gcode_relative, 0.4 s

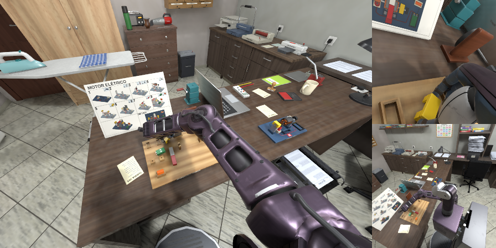R 593 -11 29, 0 0 -100, 74 -67 -1, 19, tips 13 17 104, 13 60 105, 5 37 60, -9 34 53, -18 33 48. Base. Head -13 46. Camera 130 -18 612, 68 -15 -72, -22 -98 0

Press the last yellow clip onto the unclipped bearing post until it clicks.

G91 G1 X-19.4 Y-7.7 Z35.7 A-0.1 B-0.8 C3.2 S3.7
M100 (thumb) 0.4 1.3 -0.5
M100 (middle) 0.0 0.1 -2.6
M100 (ring) 0.0 0.0 -1.4
M100 (little) -0.2 0.0 -2.2
